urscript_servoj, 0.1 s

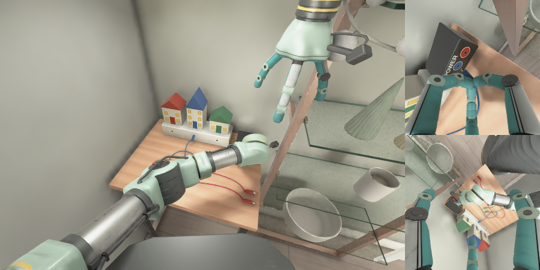R joints 124 39 -92 98 -110 133 103, 446 -207 408, 0 -1 -100, 0 100 -1, 142, tips 0 -82 147, 71 41 147, -71 41 147. L joints 61 -17 -78 60 48 -84 144, 590 -223 41, 59 -19 -79, -64 -70 -31, 1, tips 0 9 133, 6 -3 130, -7 -7 133. Torso joints 371. Base. Head -2 43. Camera 109 -5 611, 73 -3 -68, -4 -100 0
servoj([2.1614, 0.6843, -1.6143, 1.7086, -1.9233, 2.3172, 1.7974]) # right
rq_move(0) # right
set_thumb([0.000, -0.082, 0.147]) # right
set_index([0.071, 0.041, 0.147]) # right
set_middle([-0.071, 0.041, 0.147]) # right
servoj([1.0681, -0.2955, -1.3670, 1.0389, 0.8382, -1.4691, 2.5148]) # left
rq_move(253) # left
set_thumb([0.000, 0.009, 0.133]) # left
set_index([0.006, -0.003, 0.130]) # left
set_middle([-0.007, -0.007, 0.133]) # left
set_torso([0.371])
set_base([0.000, 0.000, 0.0000])
set_head([-0.0415, 0.7460])

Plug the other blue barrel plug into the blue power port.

servoj([2.1591, 0.6883, -1.6115, 1.7077, -1.9206, 2.3150, 1.7961]) # right
servoj([1.0690, -0.2985, -1.3676, 1.0279, 0.8364, -1.4602, 2.5087]) # left
rq_move(255) # left
set_thumb([0.000, 0.003, 0.128]) # left
set_index([0.002, -0.001, 0.127]) # left
set_middle([0.002, 0.001, 0.126]) # left
set_base([0.000, 0.000, 0.0002])
